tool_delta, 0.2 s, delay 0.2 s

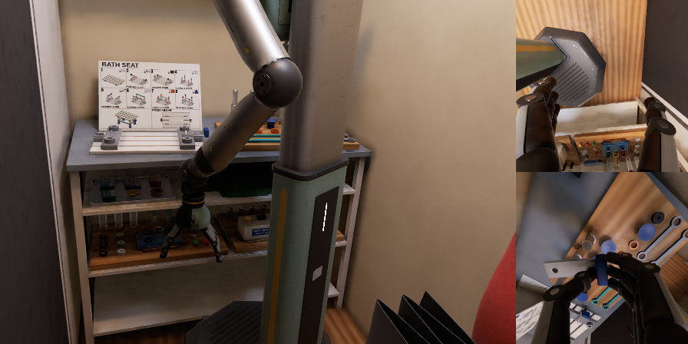R 152 250 1863, 1 100 0, 82 0 -57, 11, tips 0 -15 144, 23 14 146, 0 14 146, -23 14 146. L -141 630 1016, -1 100 -2, -99 -2 -13, 126, tips 0 76 145, 23 -74 147, 0 -74 147, -23 -74 147. Base. Camera 1301, 2 35 94, 100 -6 0

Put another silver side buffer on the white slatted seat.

R393438491500500565489t500520490i500489496m500489496r500489495 L500500500 B500500500
